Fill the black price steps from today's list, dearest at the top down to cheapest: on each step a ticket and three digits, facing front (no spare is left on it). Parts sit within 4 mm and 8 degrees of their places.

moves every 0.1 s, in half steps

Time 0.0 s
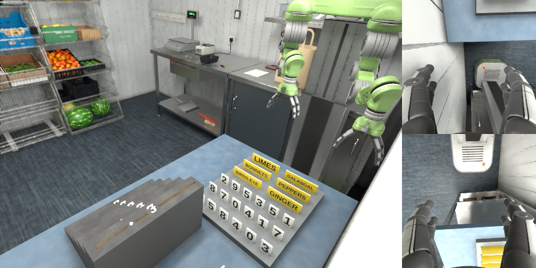C531 R613630528500600500568500427126t518426647i518574647m482574647r482426647e631596598 L659630439500600500432500573126t518574647i518426647m482426647r482574647e689593505

R500500503 L500498503
B501498500
B503494500
B507487499
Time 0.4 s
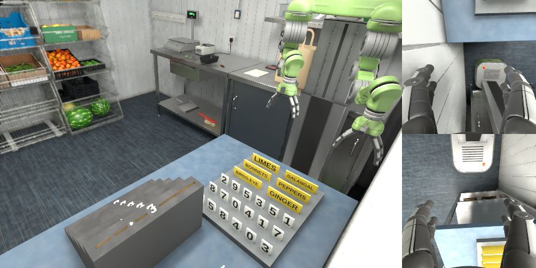C531 R612630529500600500568500427126t518426647i518574647m482574647r482426647e630596598 L658630439500600500432500573126t518574647i518426647m482426647r482574647e688593505

R498500503 L498498503 B510480499
B514473498
B517467498
B520462498
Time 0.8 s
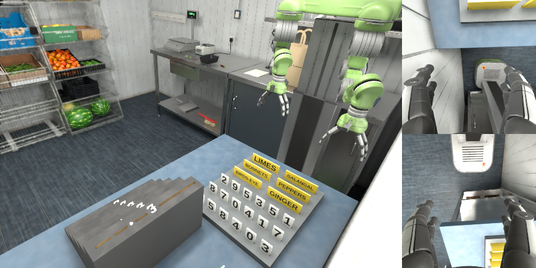C531 R598630534500600500567500426126t518426647i518574647m482574647r482426647e619596603 L644630444500600500433500574126t518574647i518426647m482426647r482574647e677593510

B522457498
B525452497
B527447497
B529443497
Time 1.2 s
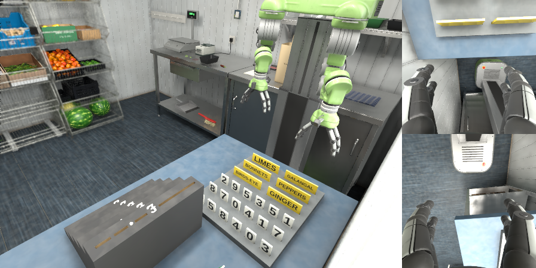C531 R576630542500600500567500426126t518426647i518574647m482574647r482426647e598596611 L621630452500600500433500574126t518574647i518426647m482426647r482574647e655593517

B531440496
B532438496
B533436496
B533435497
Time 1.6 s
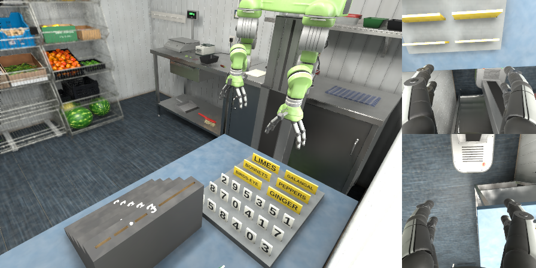C531 R547631554500600500566500425126t518426647i518574647m482574647r482426647e571596622 L591630463500600500434500575126t518574647i518426647m482426647r482574647e627593528

B534435496
B534435496
B533436496
B532437497
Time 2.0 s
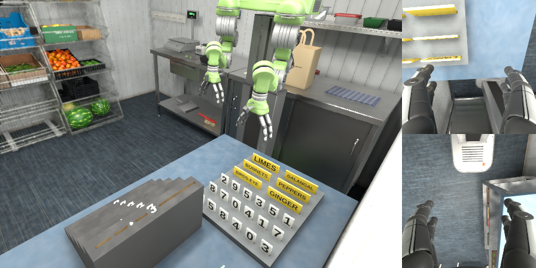C531 R518631566500600500565500424126t518426647i518574647m482574647r482426647e542596634 L561630475500600500435500576126t518574647i518426647m482426647r482574647e597593539

B531439497
R503498502 B530442497
B528446497
B525450497
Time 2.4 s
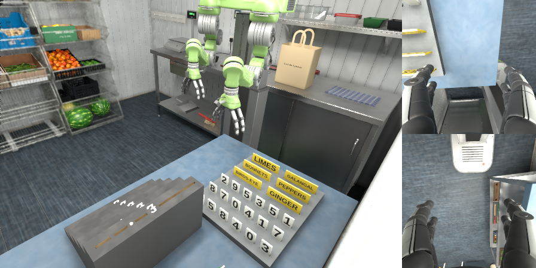C531 R492631577500600500565500424126t518426647i518574647m482574647r482426647e516596645 L534630486500600500435500576126t518574647i518426647m482426647r482574647e571593549

B523455497
B521460497
B518466498
B514472499
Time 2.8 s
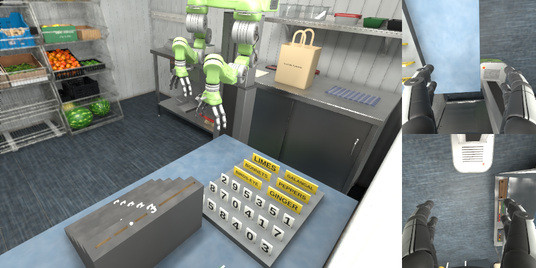C531 R474631585500600500564500423126t518426647i518574647m482574647r482426647e498596653 L516630493500600500436500577126t518574647i518426647m482426647r482574647e552593557

B511478499
B508484499
B505491499
B503497500
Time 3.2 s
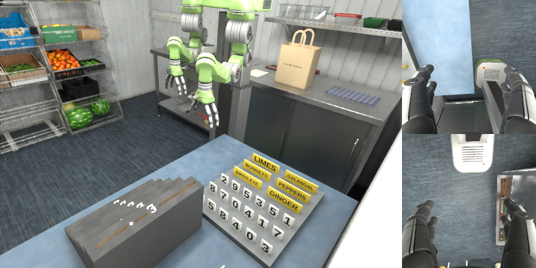C531 R468630588500600500564499423126t518426647i518574647m482574647r482426647e491596656 L510630496500600500436500577126t518574647i518426647m482426647r482574647e544593560

B506500501
B514501502
B523502503
B532503505
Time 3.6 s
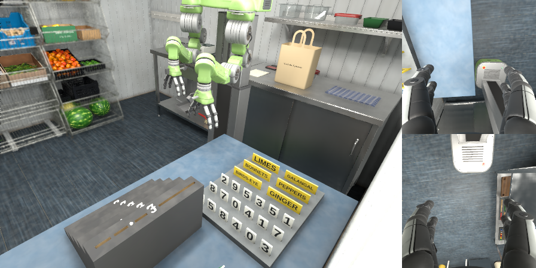C531 R465630583499600499564500423126t518426647i518574647m482574647r482426647e487596652 L508630491500600500436500577126t518574647i518426647m482426647r482574647e541593556

B539503506
B546504507
B551504507
B555505508
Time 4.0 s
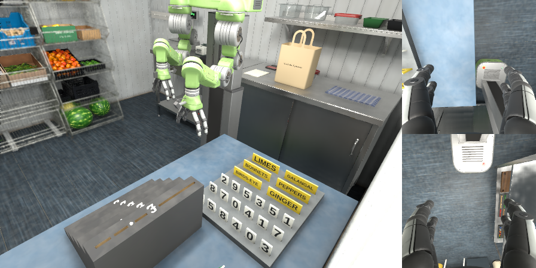C531 R451630567500600500566500425126t518426647i518574647m482574647r482426647e473596638 L495630476500600500434500575126t518574647i518426647m482426647r482574647e529593543

B557505508
B558505509
B559505509
B558505509
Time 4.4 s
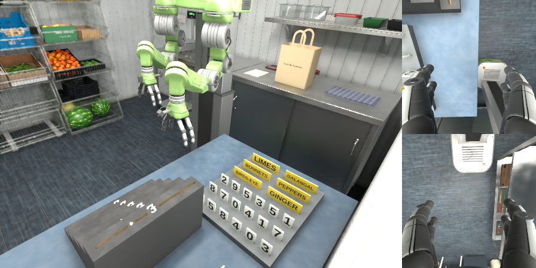C531 R435630546500600500568500427126t518426647i518574647m482574647r482426647e456596619 L482630457500600500432500573126t518574647i518426647m482426647r482574647e513593525

B556505508
B552504507
B547504507
B541503506
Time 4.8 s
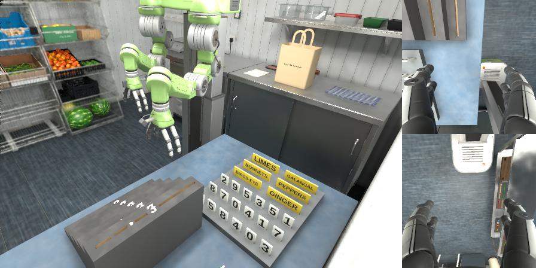C531 R421631529500600500569500428126t518426647i518574647m482574647r482426647e440596601 L470630440500600500431500572126t518574647i518426647m482426647r482574647e500593509

B535503505
B527502504
B519501503
B510501502
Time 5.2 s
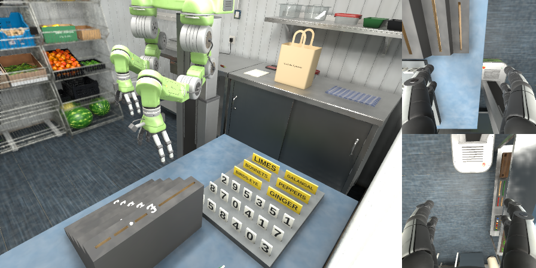C531 R415631520500600500570500429126t518426647i518574647m482574647r482426647e431596591 L464630432500600500430500571126t518574647i518426647m482426647r482574647e493593500

hold
hold
hold
hold
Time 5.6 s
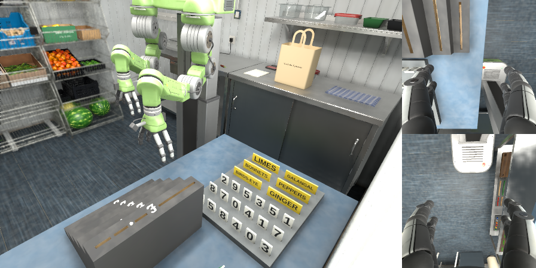C531 R415630521500600500570500429126t518426647i518574647m482574647r482426647e431596591 L465630433500600500430500571126t518574647i518426647m482426647r482574647e492593500

hold
hold
hold
hold
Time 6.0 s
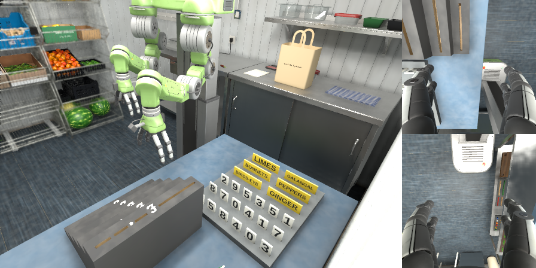C531 R415631520500600500570500429126t518426647i518574647m482574647r482426647e431596590 L464630432500600500430500571126t518574647i518426647m482426647r482574647e492593499

hold
L532502485496502499500
L564506461492502497500
L582500445492502494500
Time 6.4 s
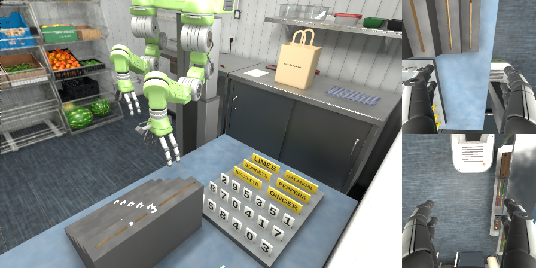C531 R415630520500600500570500429126t518426647i518574647m482574647r482426647e431596590 L473631427502600497430503572126t518574647i518426647m482426647r482574647e493595498

L585492438493502492500
L588486434496504492500
L588482434497504490500
L587476436502502488500
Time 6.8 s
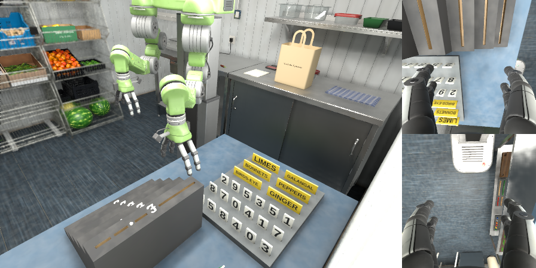C531 R415630520500600500570500429126t518426647i518574647m482574647r482426647e431596590 L492628413507600496433508573126t518574647i518426647m482426647r482574647e496594489

L585474435504502488500
L584472434507504488500
L584472434510504487500
L584472434513504487500
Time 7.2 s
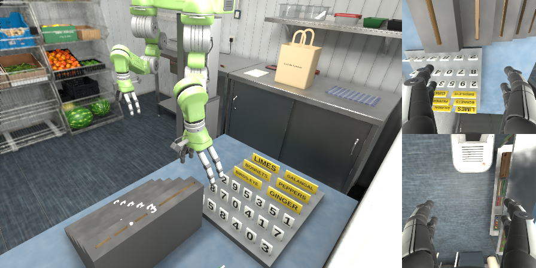C531 R415630520500600500570500429126t518426647i518574647m482574647r482426647e431596590 L510623399515599503435508576126t518574647i518426647m482426647r482574647e499587472

L585472432517504485500
L586476433520504485500
L585480435521504483500
L578478444521504486500
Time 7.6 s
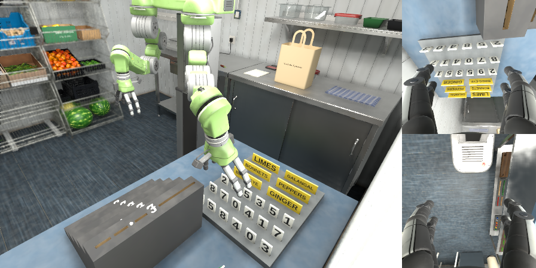C531 R415630520500600500570500429126t518426647i518574647m482574647r482426647e431596590 L528619385525595519437501578126t518574647i518426647m482426647r482574647e505575451

Re498502499 L565476454518504487500e521412425
L536480475510504490500e511436457
L511488493
hold
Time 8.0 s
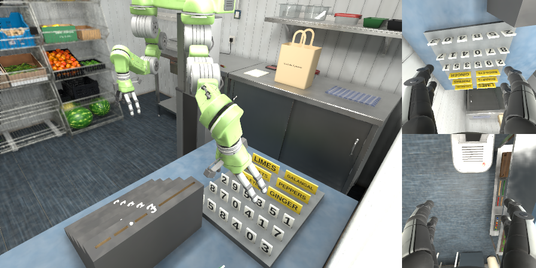C531 R415630520500600500570500429126t518426647i518574647m482574647r482426647e431596591 L535617380530592525439498579126t518574647i518426647m482426647r482574647e508563441

hold
hold
hold
L500498503
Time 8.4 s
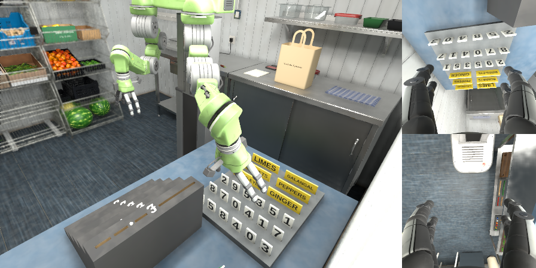C531 R415630520500600500570500429126t518426647i518574647m482574647r482426647e431596590 L535616380530592525439499579126t518574647i518426647m482426647r482574647e508563441

L501496506
hold
hold
hold
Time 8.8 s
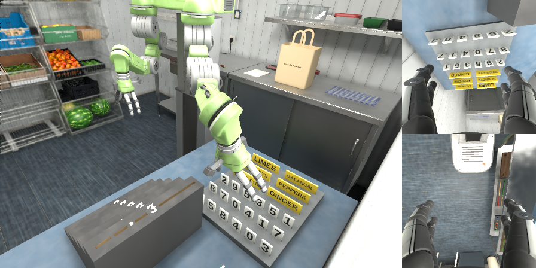C531 R415630520500600500570500429126t518426647i518574647m482574647r482426647e431596590 L535616380530592525439499579126t518574647i518426647m482426647r482574647e508564442

hold
L510506523499504502500t500494500i500506500m500506500r500494500
L521516545498512503500t500489500i500511500m500511500r500489500
L530524565498522506500t500488500i500512500m500512500r500488500
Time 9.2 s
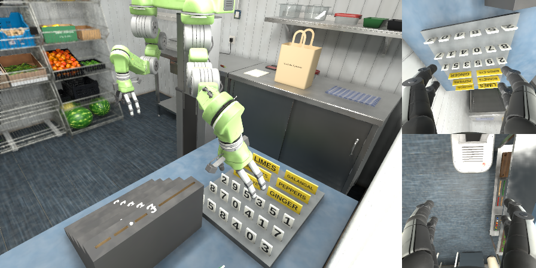C531 R415631520500600500570500429126t518426647i518574647m482574647r482426647e431596590 L538619385530593521444499583116t518566647i518434647m482434647r482566647e509569447

Re500502497 L536524574497530508500t500491500i500511500m500511500r500489500e512566581
L536526577495534509500t500493500i500511500m500511500r500489500
L534526573495536509500t500495500i500511500m500511500r500489500
L532526569498536509500t500495500i500511500m500511500r500489500
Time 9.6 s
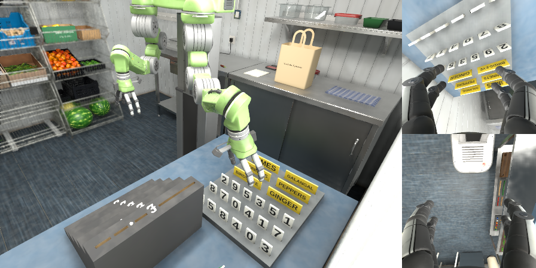C531 R415630520500600500570500429126t518426647i518574647m482574647r482426647e431596590 L545624401528595510467500594093t518557647i518447647m482447647r482553647e511584465

L533526565500534510500t500494500i500511500m500511500r500489500
L531526563500534510500t500493500i500511500m500511500r500489500
L531524563500536510500t500492500i500511500m500511500r500489500
L531522563500536510500t500491500i500512500m500512500r500488500
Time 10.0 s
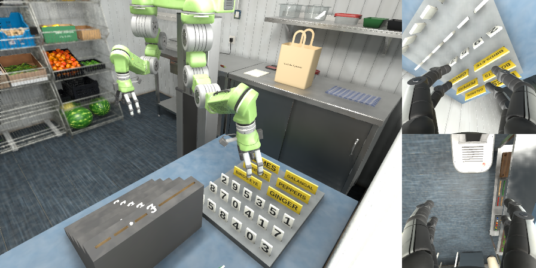C531 R415630520500600500570500429126t518426647i518574647m482574647r482426647e431596590 L551630413523597502493500600072t518548647i518460647m482460647r482540647e513594479

L531522563500534510500t500491500i500512500m500512500r500488500
L530524562501534508500t500491500i500512500m500512500r500488500
L531524561503536510500t500491500i500512500m500512500r500488500
L531524561503536510500t500488500i500513500m500513500r500487500
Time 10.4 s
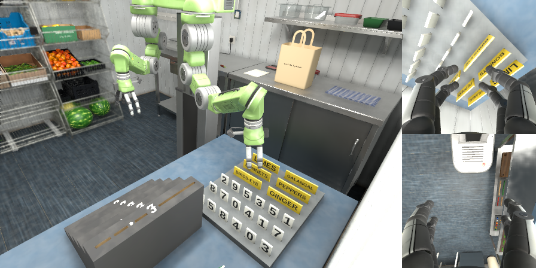C531 R415630520500600500570500429126t518426647i518574647m482574647r482426647e431596590 L558635426516599497519500598047t518537647i518474647m482474647r482526647e514601490

L531524561503536510500t500488500i500507500m500507500r500493500
L531524563504536511500t500487500i500506500m500506500r500494500
L531522563505534509500t500487500i500504500m500504500r500496500
L533524565505534509500t500496499i500509498m500509498r500491498
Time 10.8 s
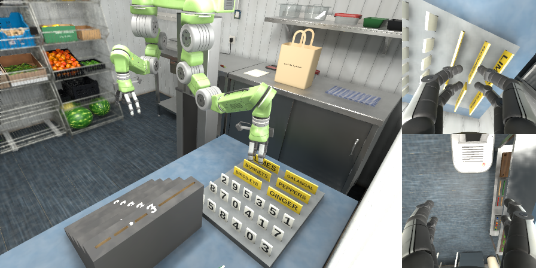C531 R415630520500600500570500429126t518426647i518574647m482574647r482426647e431596590 L564640439508600496543500590024t518521647i518481647m482481647r482519647e515604497

L533526567504536508500t500487495i500522491m500522491r500478491
L535528569505536507500t500497499i500503499m500503499r500497499
L533526567505532507500t500498501i500494502m500494502r500506502
L529520556506526505500
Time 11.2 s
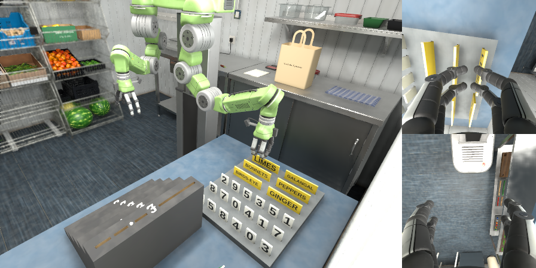C531 R415630520500600500570500429126t518426647i518574647m482574647r482426647e431596590 L571646453501600498564501577014t518517646i518487645m482487646r482513646e516608502

L521516545505520504500i500493502
L515512532
L510508523502504501500
L506504512
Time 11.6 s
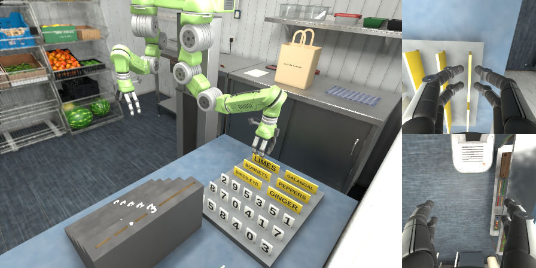C531 R415630520500600500570500429126t518426647i518574647m482574647r482426647e431596590 L574649459499600500570501572019t518518647i518483647m482483647r482517647e517609504

L501500506501500498500
hold
hold
L500514500
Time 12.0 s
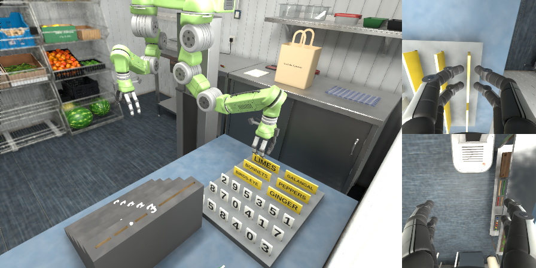C531 R415630520500600500570500429126t518426647i518574647m482574647r482426647e431596590 L575649459500600500570500572019t518518647i518483647m482483647r482517647e517609504

L501528498t500497500i500503500m500503500r500497500e499508502
L501530498t500496499i500504499m500505499r500495499e496506502
L499524502t500491496i500513495m500513495r500487495
L498514503t500498499i500502499m500503499r500497499
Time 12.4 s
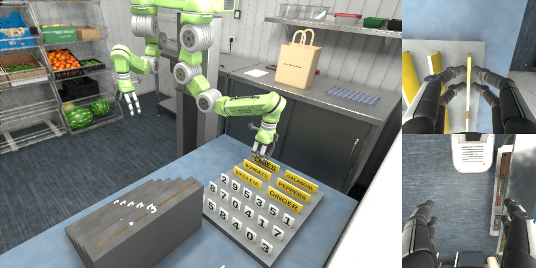C531 R415630520500600500570500429126t518426647i518574647m482574647r482426647e431596590 L575655459500600501570500572006t518511645i518490644m482490645r482510645e516611505

Lt500494498i500508497m500509497r500491497
Lt500495499i500508498m500508497r500492497
Lt500492497i500511496m500512495r500488495
Lt500488494i500517491m500518490r500481490
Lt500488494i500518491m500519490r500480490
Lt500488494
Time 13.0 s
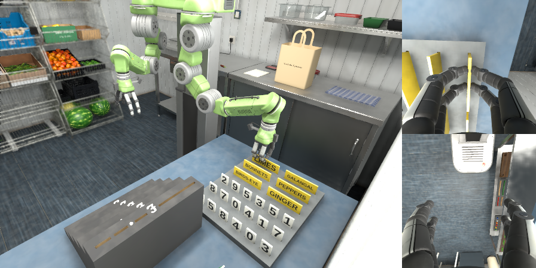C531 R415630520500600500570500429126t518426647i518574647m482574647r482426647e431596590 L575655459500600500569500572001t518509644i518492644m482492644r482508644e516611505

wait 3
L499492502
L499486502
L499482502
L502480501
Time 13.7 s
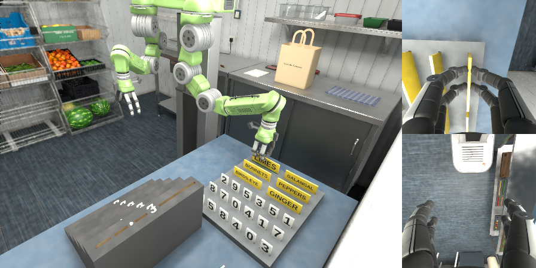C531 R415630520500600500570500429126t518426647i518574647m482574647r482426647e431596590 L575653459500600500569500572001t518509644i518492644m482492644r482508644e516610505

L502480501
L499480502
L499480502
L499478502
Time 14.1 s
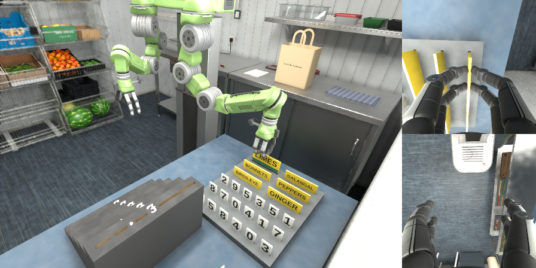C531 R415630520500600500570500429126t518426647i518574647m482574647r482426647e431596590 L575649459500600500570500572001t518509644i518492644m482492644r482508644e517608504

L499484502
L499492502
hold
hold
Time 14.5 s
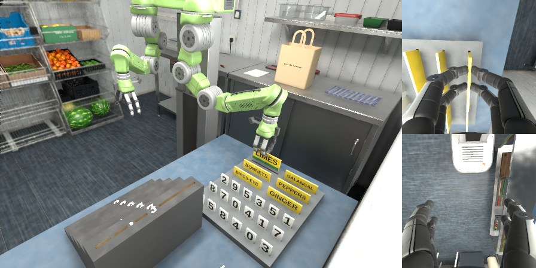C531 R415630520500600500570500429126t518426647i518574647m482574647r482426647e431596590 L575647459500600500570500572001t518509644i518492644m482492644r482508644e517607504

L485472490500506500500
L466448475501514498500
L438446459502522497500
L419458448504528495500
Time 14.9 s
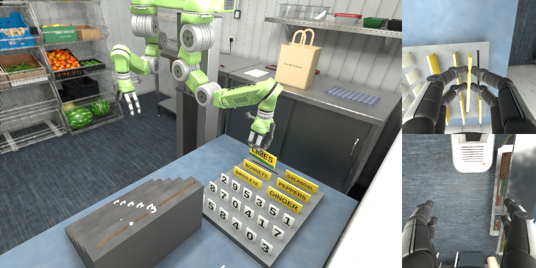C531 R415630520500600500570500429126t518426647i518574647m482574647r482426647e431596590 L566639452502600502578497563001t518509644i518492644m482492644r482508644e515602503

L406466445504530495500
L400474446502532494500
L397480449502536494500
L396480453502538494500
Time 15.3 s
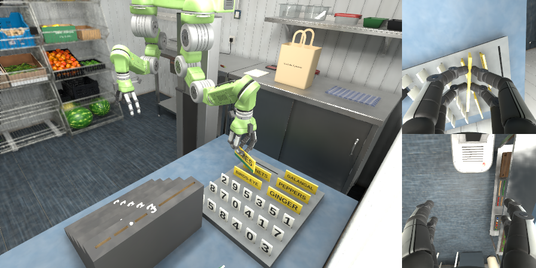C531 R415630520500600500570500429126t518426647i518574647m482574647r482426647e431596590 L545633441508600503590491542001t518509644i518492644m482492644r482508644e508598503

L394482457501538496500
L391484460501538496500
L391484464501538496500
L389486466499538494500
